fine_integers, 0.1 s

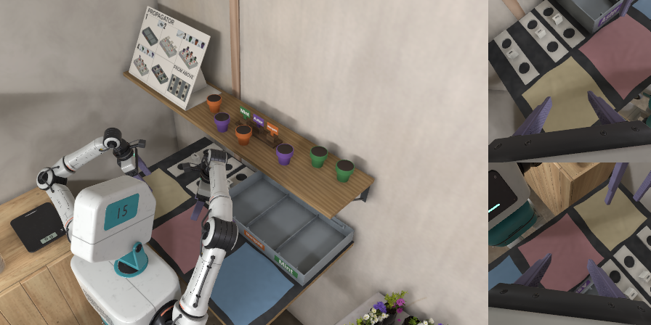R 402 80 1028, -19 27 -94, 79 62 2, 90. L 379 348 1001, 30 -16 -94, -58 -81 -4, 90. Base. Camera -229 -747 2153, 55 51 -66, 68 -74 -1
40231,8015,102786,-12364,-25496,-2378,9000,37881,34822,100083,28851,-9338,5213,9001,0,0,0

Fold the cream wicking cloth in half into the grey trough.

40100,9408,102259,-13034,-24924,-2714,9000,38305,35863,99922,29488,-7065,5761,9000,-1,0,1
